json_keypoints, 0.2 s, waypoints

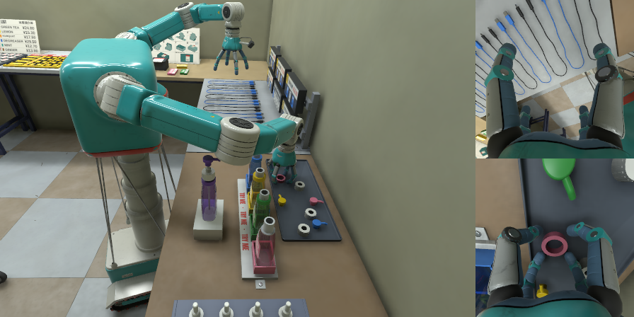R 522 -320 17, 0 0 -100, 54 -84 0, 50, tips 0 -32 123, 32 0 123, 0 32 123, -31 0 123. L 464 139 293, 0 0 -100, 0 -100 0, 126, tips 0 73 123, 73 0 123, 0 -73 123, -73 0 123. Base. Camera 118 -954 602, 28 77 -57, 95 -31 5
{"right": {"points": [522.3, -319.9, 136.8, 503.2, -290.4, 16.8, 541.0, -349.4, 16.7], "thumb": [0.0, -31.5, 123.4], "index": [31.9, 0.0, 123.4], "middle": [0.0, 31.9, 123.4], "ring": [-31.5, 0.0, 123.5]}, "left": {"points": [464.0, 138.7, 413.1, 463.6, 65.9, 293.0, 463.5, 212.0, 293.2], "thumb": [0.0, 72.7, 123.1], "index": [72.8, 0.0, 123.1], "middle": [0.0, -72.8, 123.1], "ring": [-72.8, 0.0, 123.1]}, "base": [0.0, 0.0, 0.000]}

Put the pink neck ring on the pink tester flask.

{"right": {"points": [521.8, -320.5, 136.5, 506.1, -296.8, 16.5, 537.5, -344.5, 16.5], "thumb": [0.0, -24.3, 123.5], "index": [25.9, 0.0, 123.4], "middle": [0.0, 25.2, 123.4], "ring": [-25.5, 0.0, 123.5]}, "left": {"points": [463.7, 138.6, 413.3, 463.6, 65.6, 293.2, 463.5, 211.7, 293.3]}, "base": [0.3, 0.0, 0.000]}
